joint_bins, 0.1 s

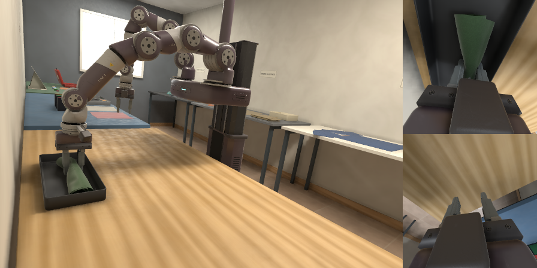R joints 23 32 29 113 1 5 -100, 340 -305 933, 1 0 -100, 97 -23 1, 50. L joints 7 75 21 44 -1 39 -86, 569 252 823, 1 2 -100, -99 -17 -1, 29. Torso joints 820. Base. Camera 545 1053 1145, -45 -87 -22, -89 43 12

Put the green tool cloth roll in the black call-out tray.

128 128 128 128 128 128 128 136 128 128 128 128 128 128 128 139 128 128 128 128
